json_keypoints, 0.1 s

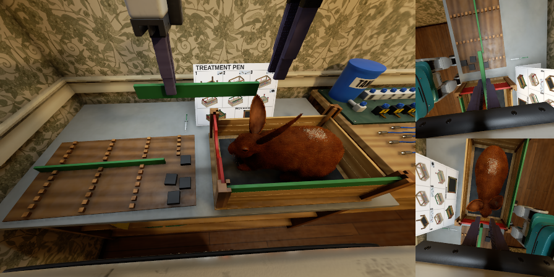R 460 -179 1200, 0 0 -100, -100 0 0, 26. L 465 68 1161, -1 1 -100, 100 0 -1, 9. Base. Head -3 50. Camera 147 -4 1340, 64 -3 -77, -5 -100 0
{"right": {"points": [460.6, -178.8, 1319.6, 483.2, -179.1, 1199.5, 436.9, -179.2, 1199.7]}, "left": {"points": [466.0, 67.8, 1281.0, 479.8, 68.5, 1160.9, 450.7, 68.4, 1161.1]}, "base": [0.0, 0.0, 0.000], "head": [-0.053, 0.871]}

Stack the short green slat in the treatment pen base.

{"right": {"points": [460.0, -157.5, 1311.0, 482.8, -157.3, 1190.9, 436.5, -157.3, 1191.0]}, "left": {"points": [461.6, 15.9, 1282.1, 471.5, 15.7, 1162.1, 451.2, 15.7, 1162.1]}, "base": [-0.2, 0.0, 0.000], "head": [-0.051, 0.869]}
